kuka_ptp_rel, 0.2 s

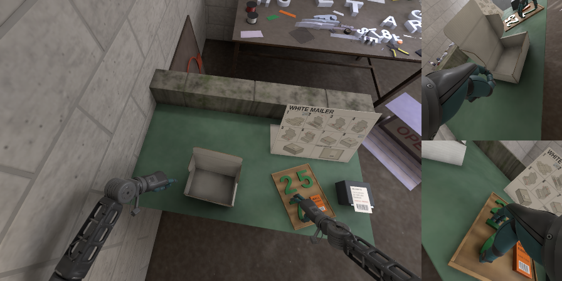R joints -39 54 -18 90 -41 -5 88, 228 -434 881, 0 -1 -100, 98 17 0, 85, tips 14 -3 124, 24 97 125, 6 98 125, -10 40 61. L joints -11 33 -19 108 48 -57 -43, 374 196 1009, 0 6 -100, -49 87 5, 0, tips 33 -78 95, 28 -109 122, 5 -40 64, -10 -38 59. Torso joints 670. Base. Head -5 66. Camera 219 -5 1811, 41 -4 -91, -9 -100 0

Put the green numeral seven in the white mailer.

R: GRIP(69.9)
R: SET_ring({ring_x 0.0, ring_y 1.0, ring_z -2.5})
